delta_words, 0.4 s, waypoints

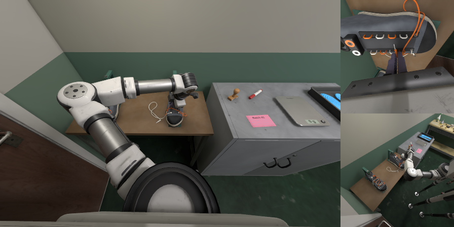R 7 476 463, -29 89 35, 24 42 -87, 5. Base. Camera 601, 0 77 63, 100 0 0

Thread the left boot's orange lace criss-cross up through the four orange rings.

R right 7 down 1 away 2 tipaway 0 close 5 B500500500
